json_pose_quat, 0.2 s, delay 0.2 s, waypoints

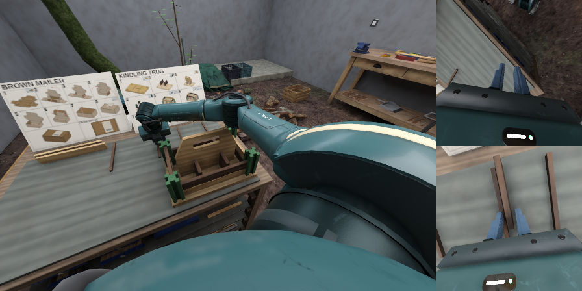R 648 -200 44, 39 -14 -91, -32 -95 1, 26. L 403 298 184, 0 -29 -96, -19 94 -29, 20. Base. Head -43 43. Camera 90 -56 489, 54 -49 -68, -68 -74 0
{"right": {"position": [0.648, -0.200, 0.044], "rotation": [0.038, 0.965, -0.158, 0.207], "gripper": 0.026}, "left": {"position": [0.403, 0.298, 0.184], "rotation": [0.016, 0.096, -0.984, 0.148], "gripper": 0.020}, "base": [0.000, 0.000, 0.000], "head": [-0.742, 0.750]}

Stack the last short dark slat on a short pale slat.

{"right": {"position": [0.648, -0.200, 0.045], "rotation": [0.035, 0.964, -0.159, 0.209], "gripper": 0.000}, "left": {"rotation": [0.017, 0.101, -0.984, 0.147]}, "base": [0.001, 0.000, 0.000]}
